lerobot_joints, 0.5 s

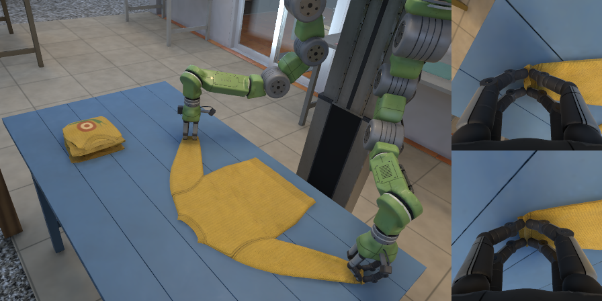R joints 31 -22 49 71 139 121 57, 380 -382 13, 0 0 -100, 64 77 0, 0, tips 18 -9 143, 18 6 142, -18 8 143, -18 -8 142. L joints 35 -24 51 70 140 119 -125, 367 400 12, 1 0 -100, 64 -77 0, 0, tips 18 9 143, 18 -5 141, -18 -7 142, -18 7 142. Torso joints 763. Base. Camera 1064 535 775, -57 -58 -58, -76 64 10
{"right_j1.pos": 31.4, "right_j2.pos": -22.1, "right_j3.pos": 48.9, "right_j4.pos": 70.6, "right_j5.pos": 138.7, "right_j6.pos": 120.6, "right_j7.pos": 57.2, "right_grip.pos": 0, "right_thumb_x.pos": 18.4, "right_thumb_y.pos": -9.3, "right_thumb_z.pos": 143.0, "right_index_x.pos": 18.4, "right_index_y.pos": 6.1, "right_index_z.pos": 141.9, "right_middle_x.pos": -18.4, "right_middle_y.pos": 7.8, "right_middle_z.pos": 142.5, "right_ring_x.pos": -18.4, "right_ring_y.pos": -7.5, "right_ring_z.pos": 142.3, "left_j1.pos": 35.2, "left_j2.pos": -23.6, "left_j3.pos": 50.7, "left_j4.pos": 69.9, "left_j5.pos": 139.9, "left_j6.pos": 118.8, "left_j7.pos": -125.5, "left_grip.pos": 0, "left_thumb_x.pos": 18.4, "left_thumb_y.pos": 9.4, "left_thumb_z.pos": 142.5, "left_index_x.pos": 18.4, "left_index_y.pos": -5.1, "left_index_z.pos": 141.1, "left_middle_x.pos": -18.4, "left_middle_y.pos": -7.3, "left_middle_z.pos": 142.5, "left_ring_x.pos": -18.4, "left_ring_y.pos": 6.7, "left_ring_z.pos": 142.3, "t1.pos": 763.2, "forward.pos": 0.0, "left.pos": 0.0, "turn_left.pos": 0.0}

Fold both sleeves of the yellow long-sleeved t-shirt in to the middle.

{"right_j1.pos": 30.8, "right_j2.pos": -21.6, "right_j3.pos": 48.5, "right_j4.pos": 70.4, "right_j5.pos": 138.9, "right_j6.pos": 120.3, "right_j7.pos": 58.1, "right_grip.pos": 0, "right_thumb_x.pos": 18.4, "right_thumb_y.pos": 13.7, "right_thumb_z.pos": 130.0, "right_index_x.pos": 18.4, "right_index_y.pos": -24.0, "right_index_z.pos": 121.9, "right_middle_x.pos": -18.4, "right_middle_y.pos": -24.0, "right_middle_z.pos": 122.2, "right_ring_x.pos": -18.4, "right_ring_y.pos": 24.1, "right_ring_z.pos": 121.7, "left_j1.pos": 34.4, "left_j2.pos": -23.1, "left_j3.pos": 50.1, "left_j4.pos": 69.4, "left_j5.pos": 140.1, "left_j6.pos": 118.5, "left_j7.pos": -124.5, "left_grip.pos": 0, "left_thumb_x.pos": 18.4, "left_thumb_y.pos": -12.0, "left_thumb_z.pos": 130.5, "left_index_x.pos": 18.4, "left_index_y.pos": 23.9, "left_index_z.pos": 123.0, "left_middle_x.pos": -18.4, "left_middle_y.pos": 24.2, "left_middle_z.pos": 121.8, "left_ring_x.pos": -18.4, "left_ring_y.pos": -24.3, "left_ring_z.pos": 121.9, "t1.pos": 762.6, "forward.pos": 0.1, "left.pos": 0.0, "turn_left.pos": 0.0}
